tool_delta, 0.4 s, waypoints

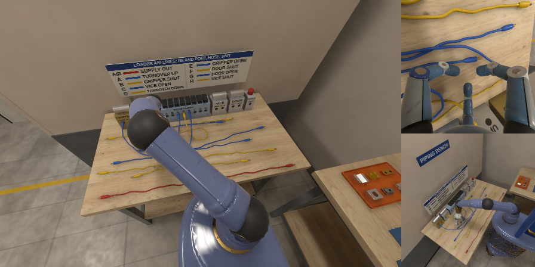R -290 655 451, -35 92 -19, -82 -20 54, 34, tips 0 -25 133, 22 12 133, -22 12 132. Base. Head -12 52. Camera 711, 0 79 62, 100 0 0

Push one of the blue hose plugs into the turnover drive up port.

R511500547511498485501t500500500i500500500m500500500 B500500500
